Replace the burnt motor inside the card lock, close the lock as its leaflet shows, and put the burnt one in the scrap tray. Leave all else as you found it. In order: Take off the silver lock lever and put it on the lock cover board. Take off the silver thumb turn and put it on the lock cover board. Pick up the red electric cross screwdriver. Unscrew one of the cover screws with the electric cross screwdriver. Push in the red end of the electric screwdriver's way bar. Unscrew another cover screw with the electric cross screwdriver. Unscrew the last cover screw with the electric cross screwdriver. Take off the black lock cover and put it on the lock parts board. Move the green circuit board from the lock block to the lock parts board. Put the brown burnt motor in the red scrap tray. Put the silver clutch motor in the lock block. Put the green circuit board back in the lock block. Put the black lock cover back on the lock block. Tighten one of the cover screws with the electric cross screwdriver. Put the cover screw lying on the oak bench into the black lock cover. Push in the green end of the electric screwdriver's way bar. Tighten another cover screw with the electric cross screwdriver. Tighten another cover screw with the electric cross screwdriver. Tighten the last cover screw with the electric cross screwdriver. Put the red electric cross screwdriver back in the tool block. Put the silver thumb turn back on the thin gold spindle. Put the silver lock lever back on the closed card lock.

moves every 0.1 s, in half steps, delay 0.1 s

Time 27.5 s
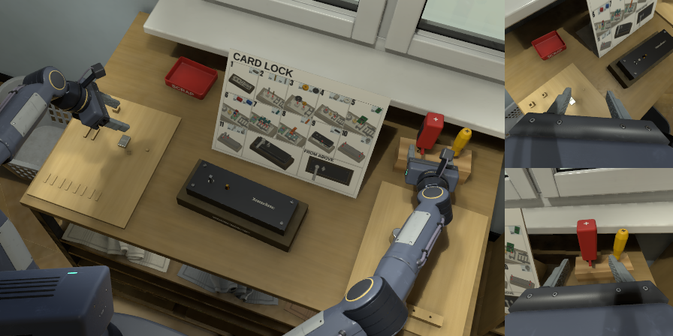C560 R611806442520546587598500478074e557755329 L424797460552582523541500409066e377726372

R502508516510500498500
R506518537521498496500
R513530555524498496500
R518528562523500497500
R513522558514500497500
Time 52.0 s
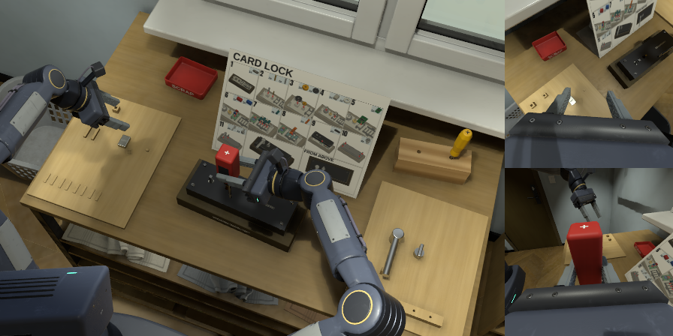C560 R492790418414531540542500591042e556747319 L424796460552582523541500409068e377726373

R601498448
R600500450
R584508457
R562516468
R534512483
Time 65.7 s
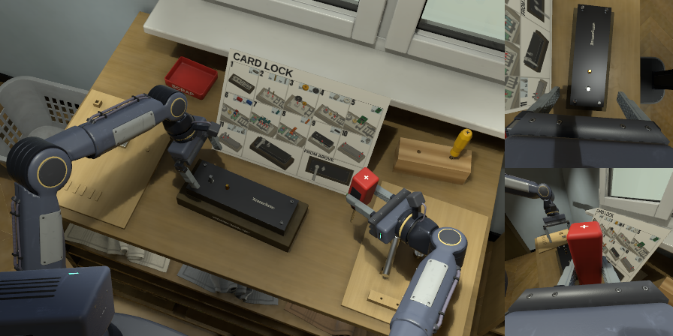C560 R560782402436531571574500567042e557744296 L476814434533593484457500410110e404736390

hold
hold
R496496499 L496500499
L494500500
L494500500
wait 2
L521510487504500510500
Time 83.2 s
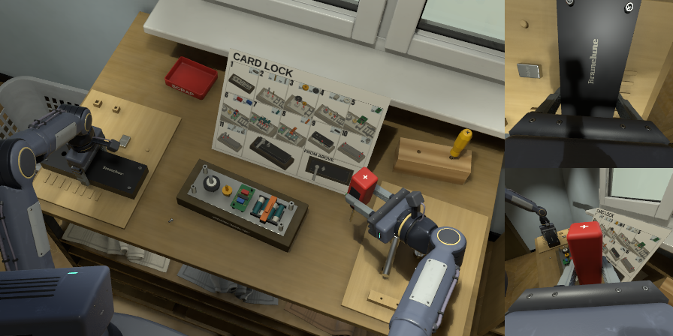C560 R559782402436531571574500567042e557744296 L397847451500600500465500406092e387738391

hold
L500500497500500500518
hold
hold
hold
L499498499
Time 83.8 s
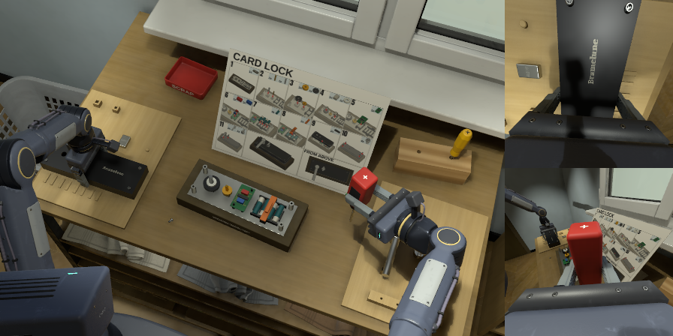C560 R559782402436531571574500567042e557744296 L397847451500600500465500406104e387738391

hold
hold
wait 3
L499488499
L501474499499500499476
L508450497
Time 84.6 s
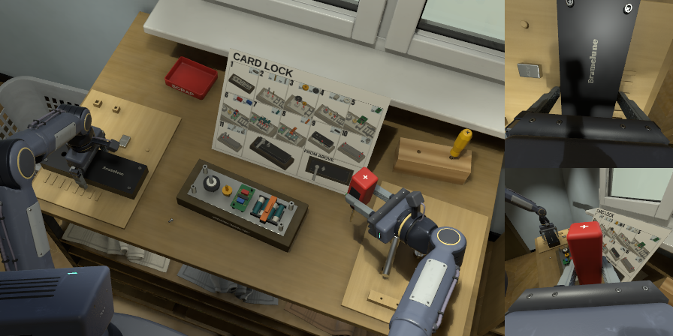C560 R559782402436531571574500567042e557744296 L397845451500600500465500406110e387737390

L521432493500500500500
L548426485
L576438477
L593450474
L602452471
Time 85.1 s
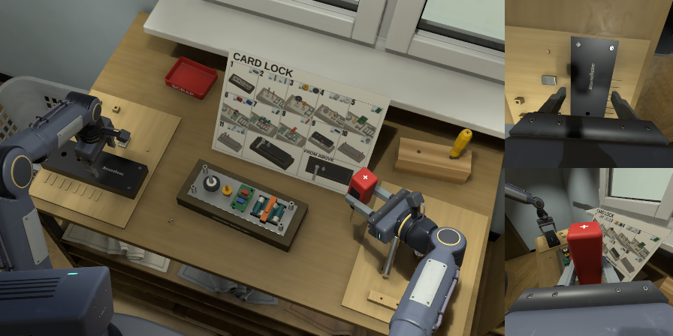C560 R559782402436531571574500567042e557744296 L409830448500600500465500406086e389731384

L603460469500502500500e544486484
L603472469
L604484468500502500500
L607492468500504500500
L606496469
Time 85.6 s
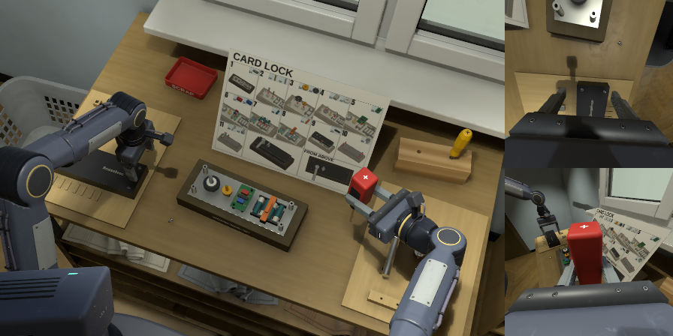C560 R559782402436531571574500567042e557744296 L436823441499600500464500407086e399728380

L610500468499504499500
L607500468499504499500
L609500469
L607498468501504499500
L607498468501504499500
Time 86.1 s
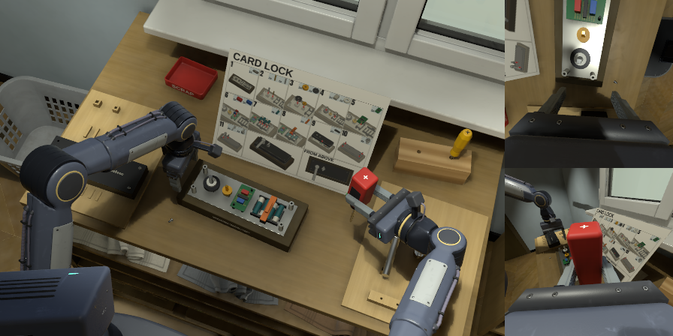C560 R559782402436531571574500567042e557744296 L465823433499600500461499408086e414731382

L607498468500504500500
L604500471500504500500
L594500472
L583498475500504497500
L554498483
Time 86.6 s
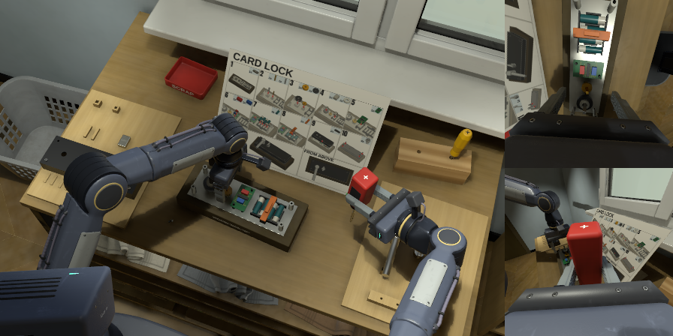C560 R560782402436531571574500567042e557744296 L492823426499600500458500409086e431738382

L530500490
hold
L503498497
hold
hold
hold
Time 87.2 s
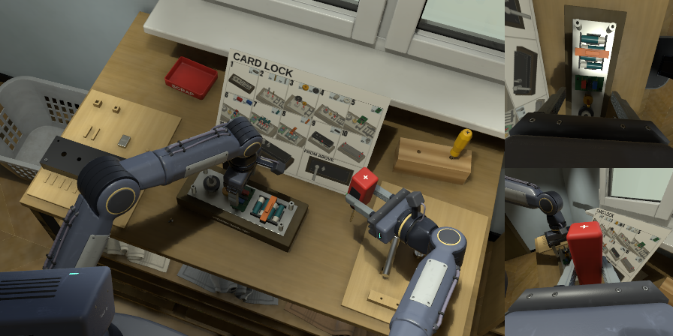C560 R559782402436531571574500567042e557744296 L498823424500600500457500410086e436741381

L496524499e511508500
L496546499501500501500
L496556499
L496546499
L494538500
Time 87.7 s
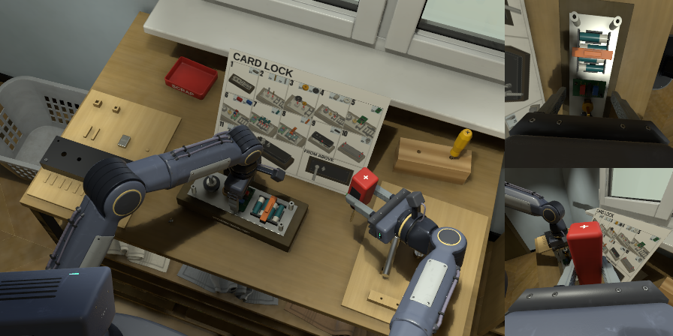C560 R560782402436531571574500567042e557744296 L498832424499600500457500410086e438743382

L497528500
L499518499
hold
hold
L497496500500500500460
L497496500500500500460
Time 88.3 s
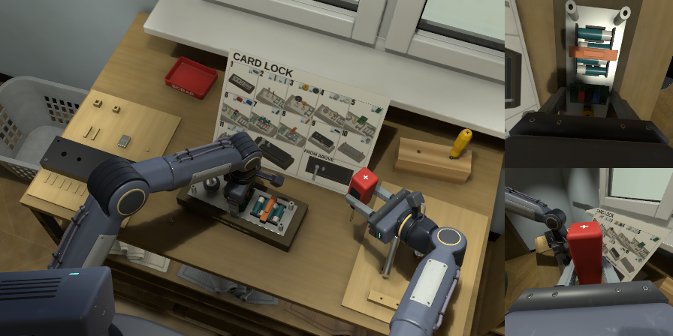C560 R559782402436531571574500567042e557744296 L498837424499600500457500410086e440745383

L497498500500500500460
L497498497501500499460
L499498499501500499460
L499500499500500500490
L497500500500500500490
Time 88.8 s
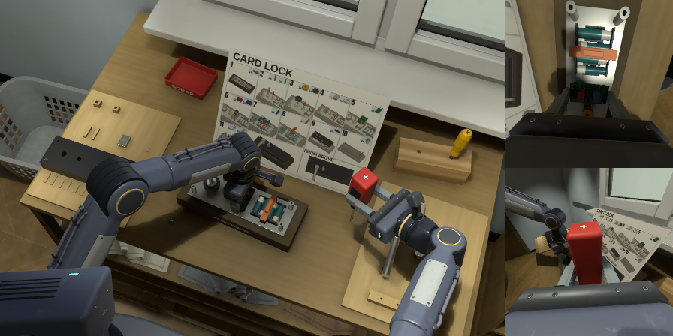C560 R559782402436531571574500567042e557744296 L498837424500600501457501410069e439744383

L496500499500500500490
hold
hold
hold
L499498499
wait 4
L499494499
L497486500
L497476500
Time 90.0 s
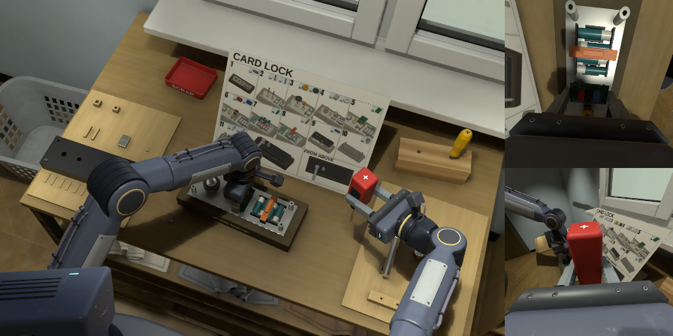C560 R559782402436531571574500567042e557744296 L498837424499600500457500410069e439745383

L499468499
L499454499
L499440499
L499444499
L497460497
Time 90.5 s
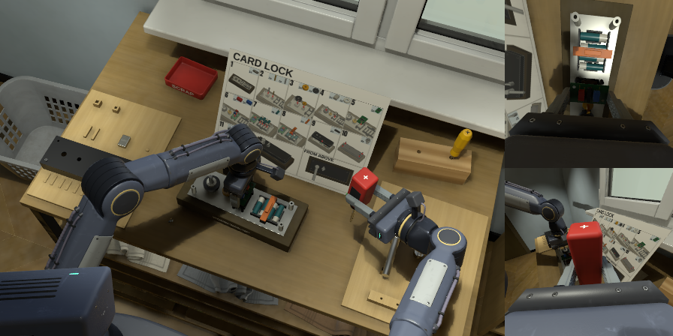C560 R559782402436531571574500567042e557744296 L498827424499600501457500409069e437742381

L496480499
hold
L499498499
hold
L493498501500498500500
L468498513500488500500
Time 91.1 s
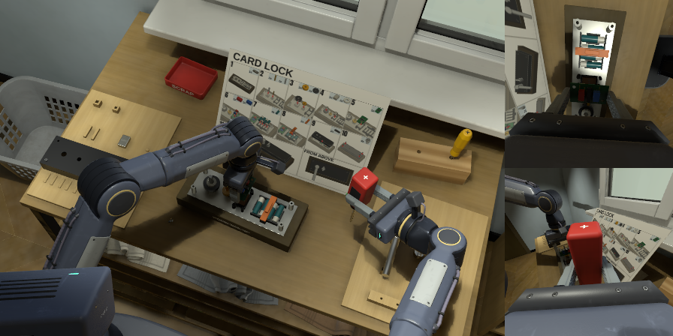C560 R559782402436531571574500567042e557744296 L498822424499600501457500410069e436740380

L441498529499474499500
L420498539499466499500
L411498545500462500500
L408498545500460500500
L408498545500460500500
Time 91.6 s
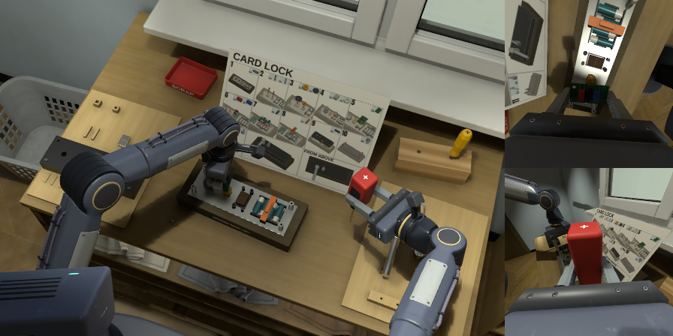C560 R559782402436531571574500567042e557744296 L483822431499600500478500402069e428737382

L406500545500460500500
L406500545501460501500
L408504545501460501500
L408506545500460500500
L408508545500460500500e476502513
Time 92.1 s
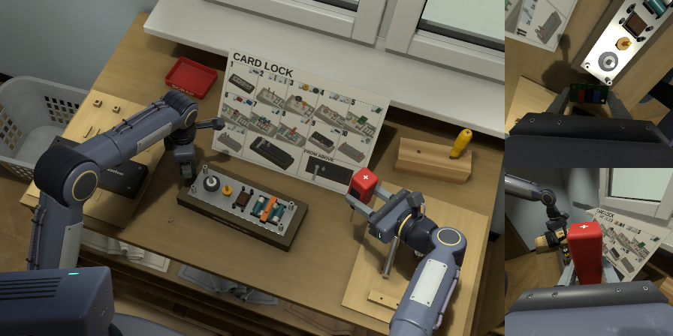C560 R559782402436531571574500567042e557744296 L460822443499600500514500401069e417734384

L407510546500460500500
L410512543500462500500
L407512546500460500500
L408512545500460500500
L407512546501460501500
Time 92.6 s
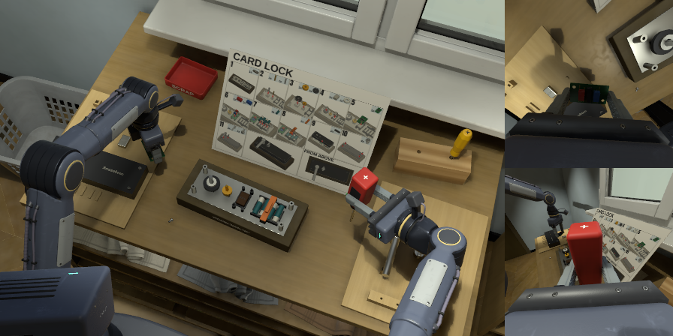C560 R559782402436531571574500567042e557744296 L437825454499600499547500412069e410735388

L406514545501460501500
L408514545501460499500
L410514543501462499500
L408512545500460500500
L407514546501460501500
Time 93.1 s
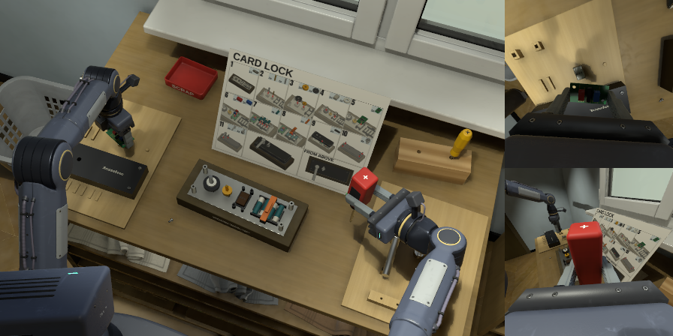C560 R559782402436531571574500567042e557744296 L414829466500600500575500434069e403740394

L408520545500460500500
L416534540500464500500
L423550536500466500500
L451564524501478501500
L479566510
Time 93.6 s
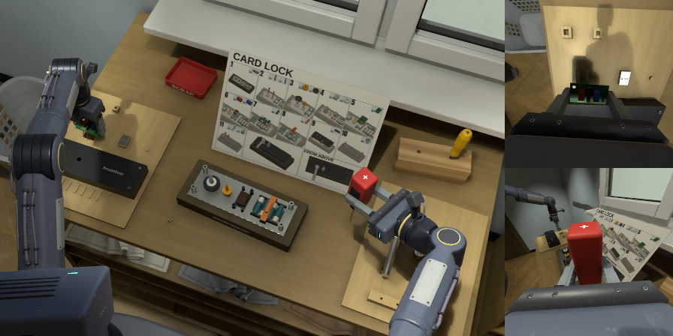C560 R559782402436531571574500567042e557744296 L392837477500600499593500463069e396752404

L497550500
L500530497
L500512497501500499500
hold
hold
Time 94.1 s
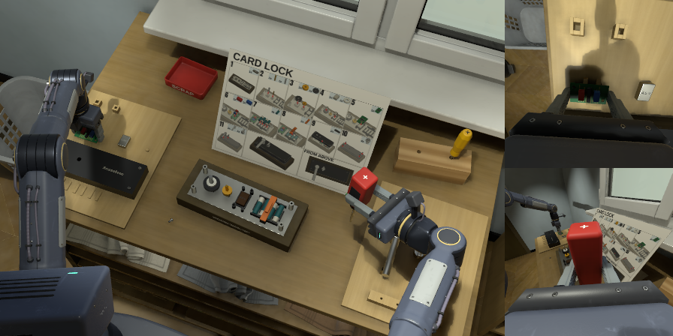C560 R559782402436531571574500567042e557744296 L389848478499600499594500466069e396757407

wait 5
L500500497500500500515
L500498497
hold
hold
hold
hold
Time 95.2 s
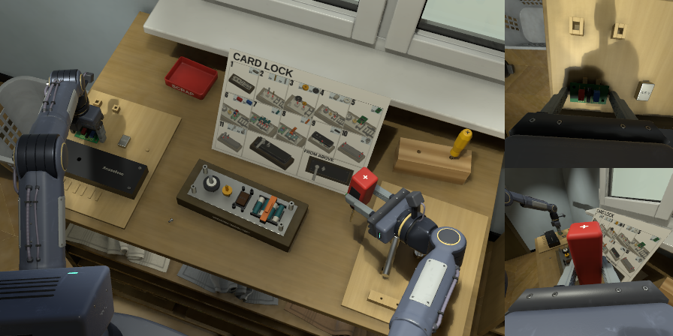C560 R559782402436531571574500567042e557744296 L389848478500600499594500466084e396757407

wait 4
L499488499
L500474500
L501450499e508484491
L510430493
L538430478
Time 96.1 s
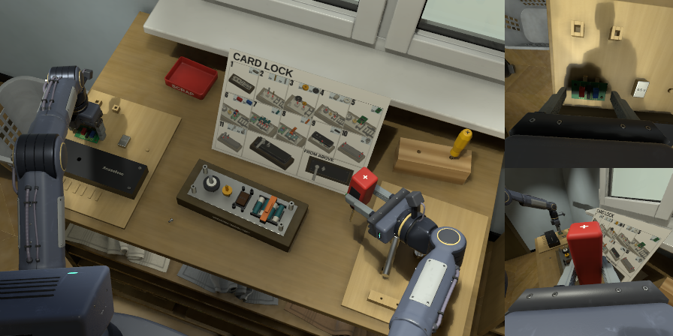C560 R559782402436531571574500567042e557744296 L389841478500600499594500467084e397753404

L566444464
L586462455
L591472452
L594476450
L594476450
